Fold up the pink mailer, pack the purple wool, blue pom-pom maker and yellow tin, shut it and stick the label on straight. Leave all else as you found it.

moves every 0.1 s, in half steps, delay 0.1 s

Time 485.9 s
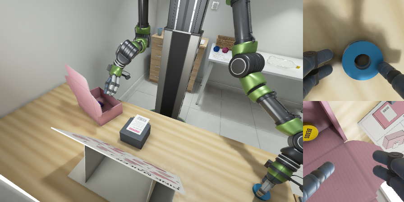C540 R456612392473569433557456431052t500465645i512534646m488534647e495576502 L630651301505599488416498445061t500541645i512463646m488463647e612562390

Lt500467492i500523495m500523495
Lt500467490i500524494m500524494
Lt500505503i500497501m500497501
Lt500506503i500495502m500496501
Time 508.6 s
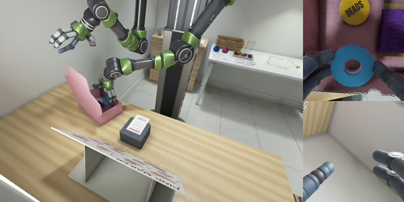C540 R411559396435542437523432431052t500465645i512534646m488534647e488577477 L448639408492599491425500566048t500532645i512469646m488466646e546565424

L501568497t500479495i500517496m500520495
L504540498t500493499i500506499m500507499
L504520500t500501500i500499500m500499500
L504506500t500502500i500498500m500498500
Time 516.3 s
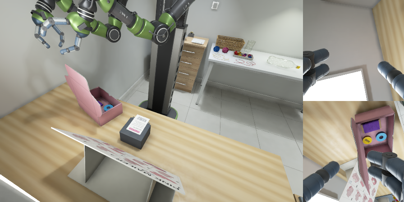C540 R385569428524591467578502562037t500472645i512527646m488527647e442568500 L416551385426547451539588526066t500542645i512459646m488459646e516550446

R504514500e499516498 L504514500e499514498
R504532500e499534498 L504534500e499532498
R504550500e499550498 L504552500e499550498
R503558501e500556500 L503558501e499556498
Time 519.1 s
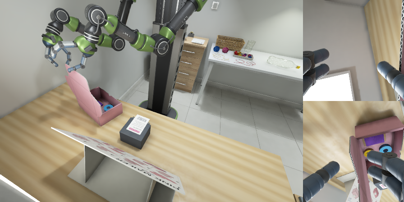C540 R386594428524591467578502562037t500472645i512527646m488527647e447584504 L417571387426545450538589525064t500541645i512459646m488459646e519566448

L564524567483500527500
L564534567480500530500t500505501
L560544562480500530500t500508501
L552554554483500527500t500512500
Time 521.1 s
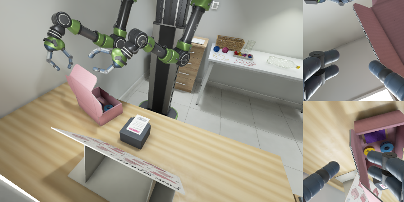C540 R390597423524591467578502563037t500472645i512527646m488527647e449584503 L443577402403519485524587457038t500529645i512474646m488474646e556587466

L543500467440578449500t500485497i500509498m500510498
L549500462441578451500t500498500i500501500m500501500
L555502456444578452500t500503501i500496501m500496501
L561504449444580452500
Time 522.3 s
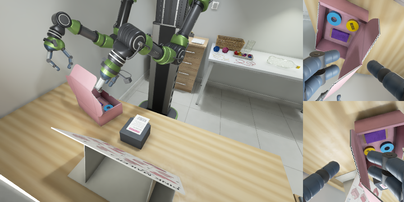C540 R390597423524591467578502563037t500472645i512527646m488527647e449584503 L460591370461589525455506411037t500527645i512473646m488473647e540572436

hold
hold
hold
hold
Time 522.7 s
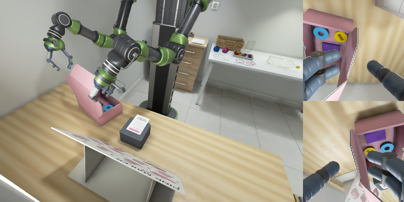C540 R390597423524591467578502563037t500472645i512527646m488527647e449584503 L458596364465591520448499415037t500527645i512473646m488473647e538570433

hold
hold
R510528487502500499500t500502500i500499500m500498500 L489530505502500499500t500498500i500501500m500501500
R518556475t500509498i500493499m500493499 L477558507t500492498i500506499m500506499
R524580469503500497500t500504500i500495500m500495500 L469580513t500495500i500505500m500505500
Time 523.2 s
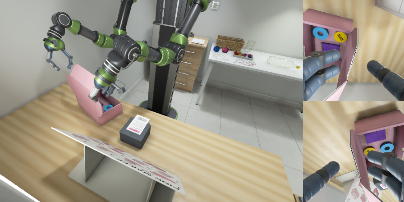C540 R390597423524591467578502563037t500473645i512527646m488526647e449584503 L457597365464591520448499415036t500527645i512473646m488473647e538570434

R523580471t500501500i500499500m500499500 L469578515
R518556480t500509498i500493498m500492498 L479556513500500500500t500493499i500506499m500506499
R511530491t500501500i500499500m500499500 Lt500500501i500501500m500501500
Rt500505499i500495499m500495499 L498510505
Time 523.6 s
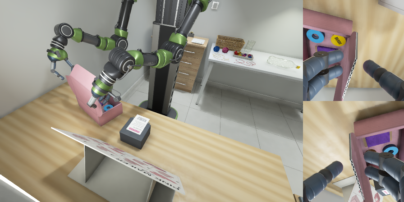C540 R393609418526591469578499563026t500478644i512522646m488521646e452585504 L452609366465591521448500415025t500521645i512479646m488479646e537570435

Rt500499502i500500501m500500501 Lt500498501i500502501m500502501
Rt500502501i500497501m500497501 L503500501t500495500i500503500m500504500
Rt500502501m500497501 Li500504500
Rt500504500i500496500m500496500 Lt500495500i500505500m500505500
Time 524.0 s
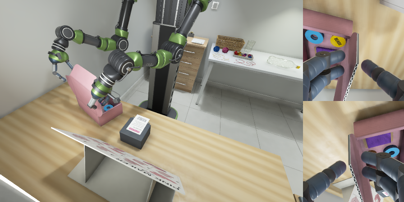C540 R394611418526591468578500563020t500481645i512519646m488518646e453585504 L452611367465591521448500415020t500518646i512481646m488481647e537570435

Rt500504500i500495500m500495500 Lt500495500m500504500
Rt500504500m500495500 Lt500495500i500504500m500504500
Rt500504500i500496500m500495500 Lt500495500i500505500m500505500
Rt500504500i500495500m500495500 Lt500495500
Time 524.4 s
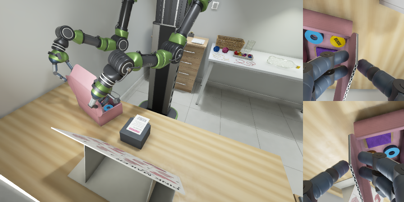C540 R394611418526591468578500563010t500486645i512514646m488513647e453585504 L452611367465591521448500415009t500512645i512486646m488486646e537570435

Rt500504500m500495500 Lt500495500i500505500m500505500
Rt500504500i500495500m500495500 Lt500499500i500505500m500501500
Rt500499500i500495500m500500499 Lt500501500i500505500
Ri500495500m500500499 Li500505500m500500499
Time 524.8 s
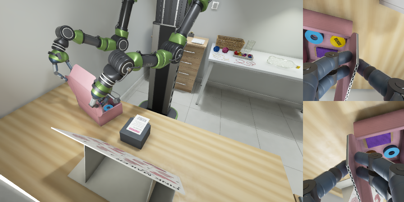C540 R394611418526591468578500563002t500490645i512509647m488509647e453585504 L452611367465591521448500415001t500508646i512491647m488489647e537570435

Rt500508497i500496498m500492497 Lt500488495i500507497m500509497
Rt500519491i500489494m500484494 Lt500476487i500514492m500518492
Rt500528484i500481489m500477489 Lt500470480i500520488m500524488
Rt500527483i500480488m500476487 Lt500472481i500521488
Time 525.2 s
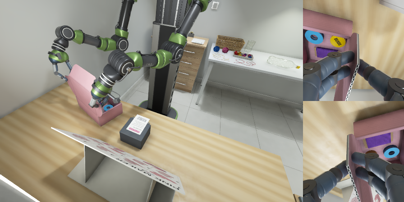C540 R394611418526591468578500563000t500491645i512506646m488508647e453585504 L452611367465591521448500415000t500507645i512493646m488490646e537570435

R503498501500504500500i500480488 L503496503500498500500t500473482
R509498505500516500500m500476487 L507496508502484499500t500474483
R515498511502532499500 L511498515504468498500
R519498516503544497500i500480489 L515498520504456498500
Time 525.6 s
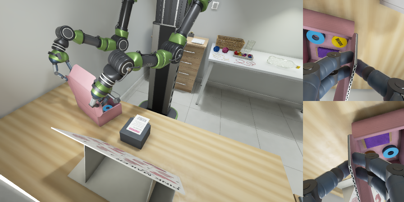C540 R394611418525591468579500561000t500493644i512505645m488508646e453586504 L452611367465591521449500414000t500506644i512493646m488491646e537571436

R522496517503550497500 L514498524506450498500
R524498516502550495500 L512498525506450498500
R525498514501550493500 L511498526506450500500
R526498511501550493500 L507498527508450499500
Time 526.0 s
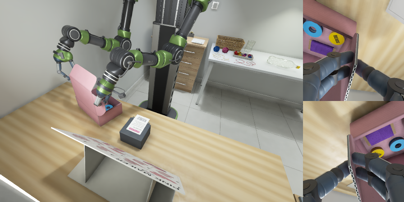C540 R397611420519591464592497540000t500492644i512505645m488508646e458587508 L454611370462591514472503404000t500506644i512493646m488490646e539574441

R527498508501550493500 L505498528508450499500
R526498505501548493500 L502498525508452499500
R525498503501544493500 L501498523507456501500
R523498499500540494500 L498498522507460501500
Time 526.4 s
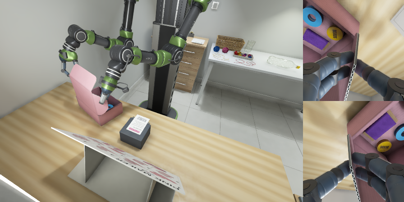C540 R400611422512591460599493514000t500493644i512505645m488507646e462588510 L455611374459591507499507400000t500506644i512493646m488491646e539577446

R522498500500538494500 L498498522507462501500
R522498500500538494500 L498498520507462501500
R522498500500538494500 L498498520507462501500
R523498497499540492500 L494498522505460502500
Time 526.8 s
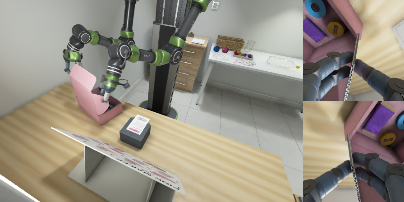C540 R403611422506591458599490492000t500493644i512505646m488507646e464588510 L455611376458591501520511403000t500506644i512493646m488491646e539577448

R524498496497542493500 L492498523508458503500
R526498494496546491500t500525485m500476487 L490498523508454503500
R527500493497546493500 L488498524509454505500
R527500491495546493500 L488500524504454505500t500475485i500522488m500523488
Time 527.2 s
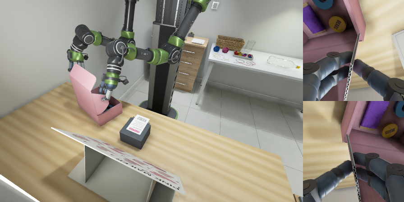C540 R406611421500590456594486470000t500493644i512506646m488507646e465588509 L454611379457590495542515410000t500505644i512493646m488491646e537577450

R527500491494546496500 L489500526502454506500
R527502491493546499500 L491500525500454506500
R527502493492544501500 L491502525497456508500
R529508503486534508500 L501508528491466515500
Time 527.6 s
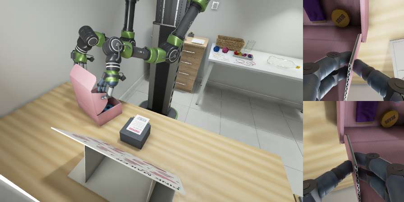C540 R409611420490589455583482448000t500493644i512506646m488506646e466588508 L452611382457589485563518424000t500505644i512493646m488491646e535577452

R529516514478522515500 L508516531482478520500
R533522523472512522500 L518520534476488525500
R533522528469506524500 L523522536472494527500
R531524528469502526500 L524524533470498527500i500523487
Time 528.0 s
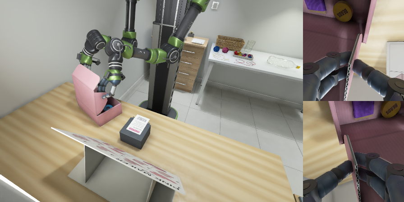C540 R412613421477583449575482436000t500493644i512506646m488506646e470590515 L452613386452583471572519434000t500505644i512493646m488491646e539581458

R528528525469498526500 L523526530470500527500
R525530524469496526500 L522530528470502527500
R522532523471496525500 L521530526469504526500
R521532524472494527500 L521532524469506524500
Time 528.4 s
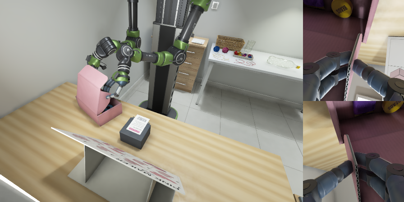C540 R416616425466570437577482439000t500493644i512506646m488506646e476590530 L456616390442570458571518432000t500505644i512493646m488491646e551586466

R521534524473492528500 L520532522469508524500
R518536523474490530500 L519534520468510522500
R517538521474490530500 L519536520468510522500
R517538519475492528500 L517538519468508522500
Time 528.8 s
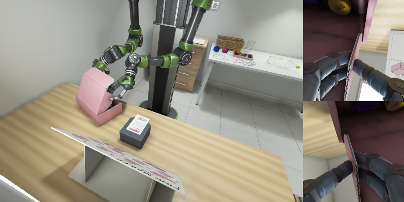C540 R419621428458554427581486443000t500493644i512506646m488506646e479588542 L459621393433554450566515427000t500505644i512493646m488491646e562589473

R516540517474494526500t500524486i500478488m500476486 L516540517469506524500
R515542515472496527500 L513540516469504524500
R512540514474496526500 L512538514470504523500
R511528511480496519500 L507528512479504517500
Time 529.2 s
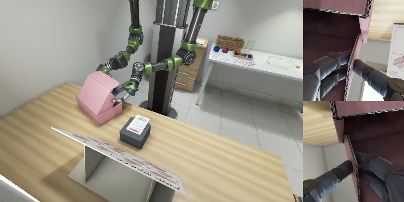C540 R420627431454536419585491448000t500493644i512506646m488506646e479587549 L461627395425536444563510423000t500505644i512493646m488491646e569590476

Lt500476486i500524486m500523487
R505506502
L501502502498500501500
L501500502
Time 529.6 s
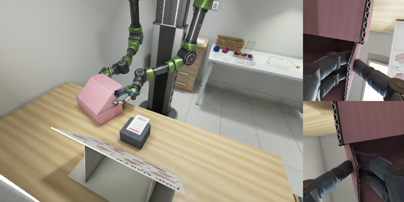C540 R421630432453525416586493450000t500493644i512506646m488506646e479586550 L462630396422525442561507421000t500505644i512493646m488492646e570590477

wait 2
Rt500512494i500488494m500487494
Rt500501500i500499500m500499500
Rt500499500i500501500m500501500
Rt500498500i500503500m500503500
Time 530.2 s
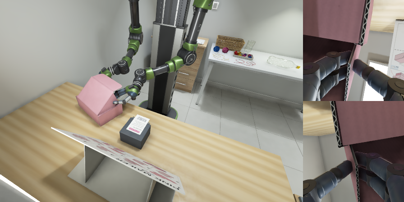C540 R422630432453525416586493450000t500491644i512507647m488507647e479587550 L462630396422525442561507421000t500505644i512493646m488492646e570590477

Rt500497499i500504499m500504499
Rt500492500i500509500m500510500
Rt500486500i500512500m500512500
Rt500486501
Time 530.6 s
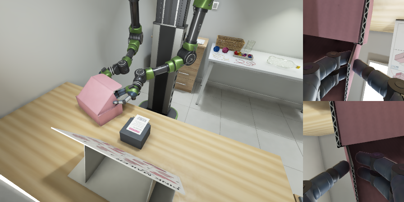C540 R422630432453525416586493450011t500485644i512513646m488513646e479587550 L462630396422525442561507421000t500505644i512493646m488491646e570590477

Rt500494501
Rt500500501
R510494513t500500501i500504500m500504500
R526486532t500499500
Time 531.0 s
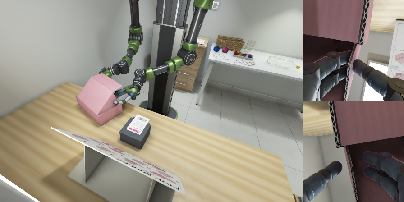C540 R422630431453525416586493450027t500476645i512521646m488521646e479587550 L462630396422525442561507421000t500505644i512493646m488491646e570590477

R542480554t500495500i500506500m500507500
R553476567m500505500 Lt500477487i500525485
R555474575t500493500i500507500m500507500
R550474575t500492500i500508500m500508500
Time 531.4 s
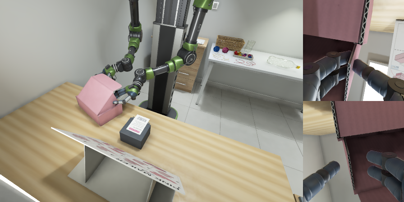C540 R428627439453525416586493450038t500472646i512527646m488527647e477584557 L462630396422525442561507421000t500505644i512493646m488491646e570590477

R530476574t500493500i500507500m500507500
R497480571t500487500i500513500m500513500
R459480564t500481500i500519500m500519500
R428476556t500482500i500519500m500519500
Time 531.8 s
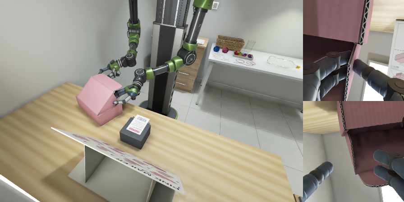C540 R432624451453525416586493450061t500460646i512538647m488538647e474579569 L462630396423525442561507421000t500506644i512493646m488492646e570590477

R422476543
R444482527
R473490513
hold
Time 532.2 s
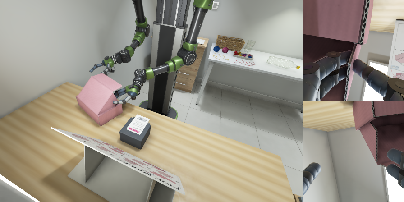C540 R421621457453525415586493450091t500446646i512553647m488554647e491576571 L462630396422525442561507421000t500505644i512493646m488491646e570590477

hold
hold
R482454503505510496500
R460412503510520487500
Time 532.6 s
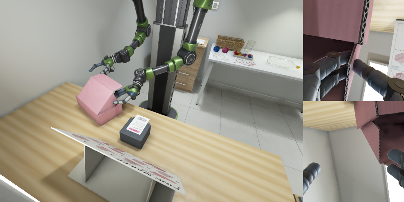C540 R420620457453525416586493450091t500445646i512554646m488554647e493576571 L462630396423525442561507421000t500506644i512493646m488491646e570590477

R435390494518530469500
R426404477525530451500
R439448445533516432500
R461490415537496422500
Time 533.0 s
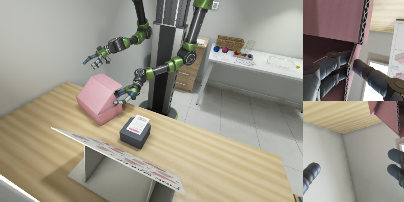C540 R410606457446541427575485436091t500445646i512554646m488554647e494579565 L462630396423525442561507421000t500506644i512493646m488491646e570590477

R485520389538470418500
R499532375533452422500
R504532373527436428500 Lt500478488m500524486
R503530376522426437500
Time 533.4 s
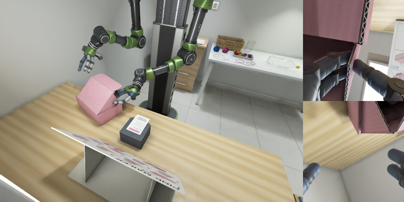C540 R407610440480571433573465441091t500445646i512554646m488554647e482589536 L462630396423525442561507421000t500505644i512493646m488491646e570590477

R495532381515418442500
R488538386507416448500
R481558395496418452500
R481576406486424456500
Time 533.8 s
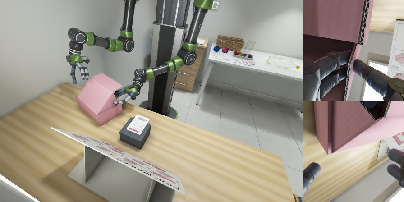C540 R407616421532575442578444471092t500445646i512554646m488554647e462588512 L462630396423525442561507421000t500506644i512493646m488492646e570590477

R502580426489448472500
R528572443494474490500 Lt500482491i500521488m500520490
R546558459500496504500 Lt500493497i500508496m500508497
R550548469502504510500 Lt500501500i500499500m500499500
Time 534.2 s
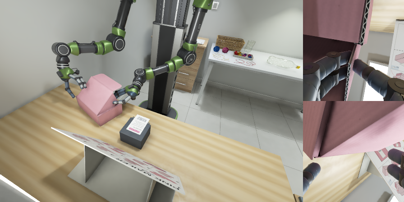C540 R408627408558565451573431496092t500445646i512554646m488554647e448582498 L462630396423526442561507421000t500506644i512493646m488491646e570590477

R537532480502506510500 Lt500502500i500498500m500498500
Lt500503500i500497500m500497500
Lt500504500i500497500m500497500
Lt500513500i500490500m500489500
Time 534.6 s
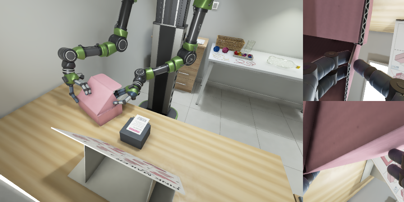C540 R413632405554568451575435493092t500445646i512555646m488554647e452584498 L462630396422525442561507421003t500509645i512489647m488488647e570590477

Lt500513501i500490500m500491500
hold
Ri500498501
L503498503t500503500i500497500m500497500
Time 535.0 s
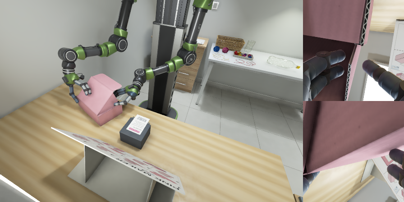C540 R413632405554568450575435493092t500445646i512556646m488554647e452584498 L462630396422525442561507421025t500522646i512480647m488480647e570590477

L518492518t500503500i500497500m500497500
Ri500497501 L537484539i500497500m500497500
L556478557t500505500i500494500m500495500
Ri500496501 L565474564t500503500i500497500m500497500
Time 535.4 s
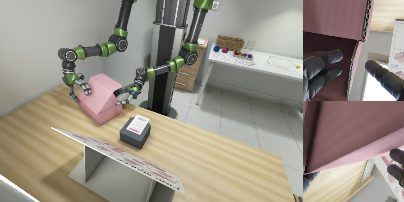C540 R413633405554568450575435493093t500445646i512556647m488554647e452584498 L465629399422525442561507421031t500525646i512477647m488476647e572590478

L567474563t500510500i500490500m500490500
Ri500496500 L565472558499500498500t500503500i500497500m500497500
Ri500496500 L547452561503506475500t500503500i500497500m500497500
L524432568508512447500
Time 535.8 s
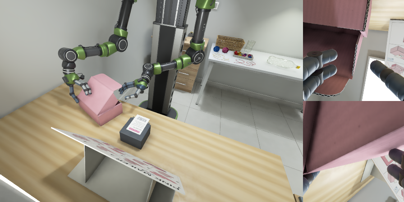C540 R413632405554568450575435493092t500445646i512555647m488554647e452584498 L475625409423526442561506421045t500531646i512470647m488470647e585589483

Ri500495500 L491432577516526424500
L463450584520538412500
L442470584522550411500
L430480583521560414500
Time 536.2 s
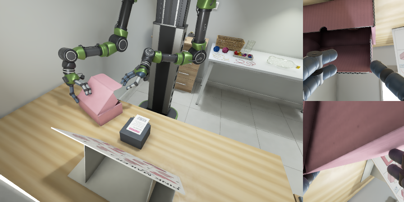C540 R414632405554568450575435493092t500445646i512555646m488554647e452584498 L474616421433559455550491414045t500532646i512470647m488470647e588589483

L424480579519568419500
L424476572516576422500
Ri500495501 L424470563512582428500
L427464554508586434500
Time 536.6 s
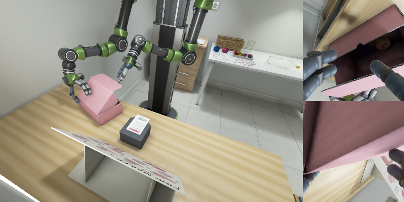C540 R413632405554568450575435493092t500445646i512555646m488554647e452584498 L463614434455588483510486402045t500532646i512470647m488470647e571590478

L430460540504588440500
Ri500494501 L433456525499592444500
L435456511495594450500
L439458499493594457500
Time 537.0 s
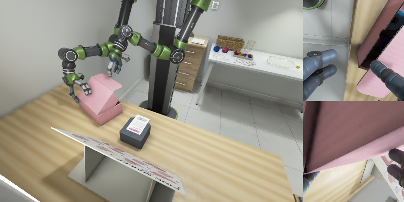C540 R413632405554568450575435493092t500445646i512555647m488554647e452584498 L452609440483599500459493409045t500532646i512470647m488470647e550587474

L456468494494572470500
L476480495
L492492497
hold
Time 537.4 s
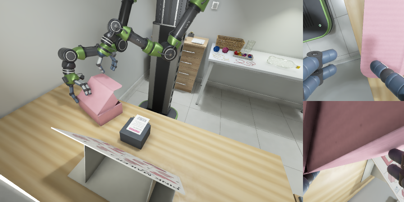C540 R413633405554568450575435493092t500445646i512555647m488554647e452584498 L445604440500600500429500430045t500532646i512470647m488470647e536582470

Ri500494500
hold
R504502500 L504508500500500500500
R507502501 L508530499500502500500
R509500501 L513548499497502503500
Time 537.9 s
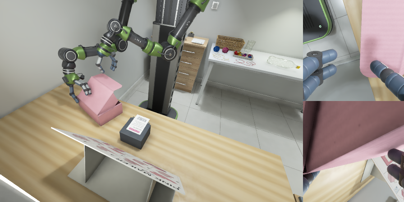C540 R413632405554568450575435493092t500445646i512554646m488554647e452584498 L445605440500600500428500431045t500532646i512470647m488470647e536581470

L513556499492502507500
L508556499486500514500
L501554497480500521500
R504500500i500498501 L497556493476500525500
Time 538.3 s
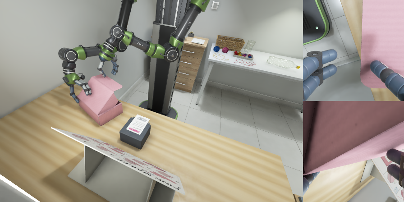C540 R414633405554568450575435493091t500445646i512552646m488554647e452584498 L446612439497600497427496432045t500531646i512470647m488470647e541584471

L494556492475500528500
Ri500499501 L494554490475500528500
R503500501500500504500i500500501 L490550487473500528500
R503500501498500505500i500502500 L489544485473500528500t500503501
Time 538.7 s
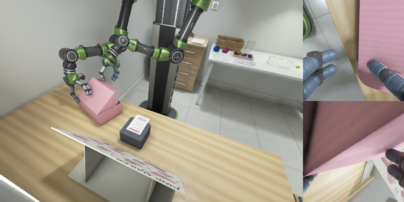C540 R414633405554568450576435493090t500445646i512551647m488554647e452584498 L445621438483597484429477433043t500529645i512470647m488470647e550587474

R505500502498500505500t500499500i500503499 L486536482472500531500
Ri500503499 L483528481472500531500t500505501
R505500502499500503500 L483524481472500531500
R505502502500498504500i500502500 L488528486473502528500t500507501
